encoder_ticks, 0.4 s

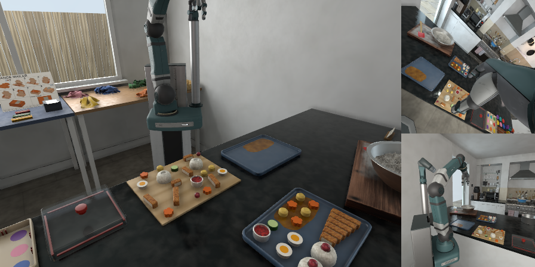R joints -32 -18 71 91 1, 311 174 573, -1 0 -100, 86 51 -1, 57, tips 15 -3 125, 15 95 125, 6 44 74. Torso joints 640. Base. Camera 1297 139 523, -91 4 -42, 5 100 -1
1687,1847,2850,3080,2060,57,15,-3,125,15,95,125,6,44,74,640,0,0,2048

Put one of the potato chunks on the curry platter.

1801,1865,3038,2892,2082,30,15,18,124,15,76,125,6,44,74,640,0,0,2048
